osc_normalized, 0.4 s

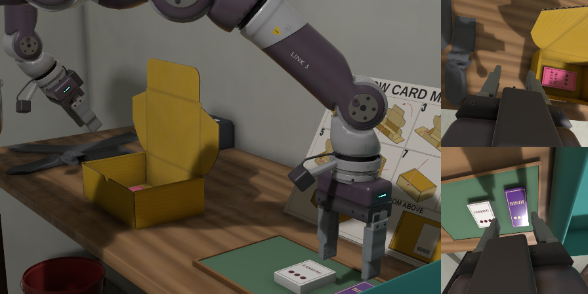R 487 -521 76, -1 2 -100, 5 -100 -2, 69. L 434 226 143, 59 1 -81, 1 -100 -1, 56. Base. Camera -161 -1139 475, 55 79 -26, 82 -57 -1

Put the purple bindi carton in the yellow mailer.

[0.002, -0.008, -0.017, 0.000, 0.000, 0.000, -0.47, 0.000, 0.002, 0.000, 0.000, 0.000, 0.000, -0.19, 0.000, 0.000, 0.000]
